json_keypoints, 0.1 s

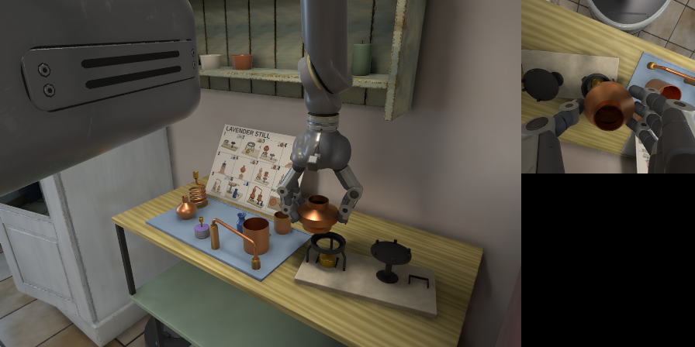R 560 -113 137, 0 1 -100, 2 100 1, 80, tips 0 -51 176, 30 43 178, 0 52 178, -30 43 178. Base. Camera -84 -228 484, 87 33 -38, 34 -94 -2
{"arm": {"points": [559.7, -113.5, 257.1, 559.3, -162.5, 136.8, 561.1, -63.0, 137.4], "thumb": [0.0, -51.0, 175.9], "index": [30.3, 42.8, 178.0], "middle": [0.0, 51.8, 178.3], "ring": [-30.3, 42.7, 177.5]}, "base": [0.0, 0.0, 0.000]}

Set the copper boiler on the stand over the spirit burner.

{"arm": {"points": [551.4, -136.4, 249.8, 550.9, -178.4, 129.7, 552.5, -93.8, 130.0], "thumb": [0.0, -37.5, 174.8], "index": [30.3, 38.4, 177.2], "middle": [0.0, 37.6, 177.2], "ring": [-30.3, 38.5, 176.9]}}
